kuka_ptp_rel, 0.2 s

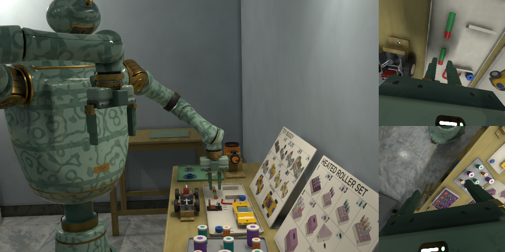R joints 118 38 -101 116 -104 104 -137, 387 -139 386, 0 0 -100, 0 100 0, 110. L joints -33 64 6 110 79 -80 -12, 249 474 51, 2 0 -100, 78 63 1, 24. Torso joints 407. Base. Camera 1130 -748 569, -62 76 -17, 78 63 -4

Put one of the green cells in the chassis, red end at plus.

L: PTP_REL {A1 1.02, A2 -0.77, A3 -1.22, A4 -1.22, A5 -0.79, A6 0.61, A7 -0.97}
